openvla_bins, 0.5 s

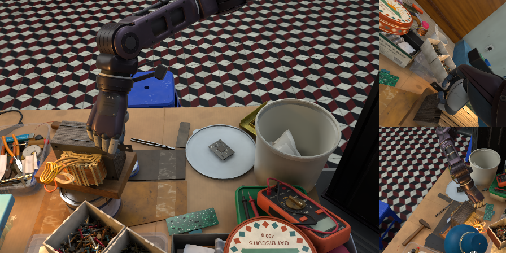R -138 43 689, -7 69 72, -16 71 -69, 4, tips 14 27 91, 15 52 92, 6 37 62, -8 34 56, -18 33 50. Camera 740, -2 -70 -71

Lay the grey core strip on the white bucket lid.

128 128 128 128 128 128 0 128 131 128 129 123 128 128 128 128 128 128 128 128 128 128
